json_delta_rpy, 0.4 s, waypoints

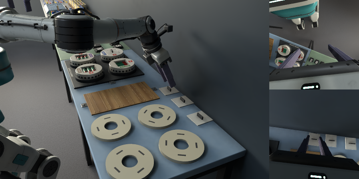R 491 -599 37, 36 -22 -90, -53 -85 0, 42. L 327 89 285, 0 0 -100, 0 100 0, 128. Base. Camera -248 -979 483, 69 52 -51, 59 -81 -2

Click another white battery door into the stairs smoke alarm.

{"right": {"position": {"x": -0.4, "y": -1.8, "z": -24.4}, "rotation": {"roll": 0.0, "pitch": 0.0, "yaw": -0.5}}, "left": {"position": {"x": 0.0, "y": 0.0, "z": -0.1}}, "base": {"forward": -0.1, "left": -0.1, "turn_left": 0.0}}
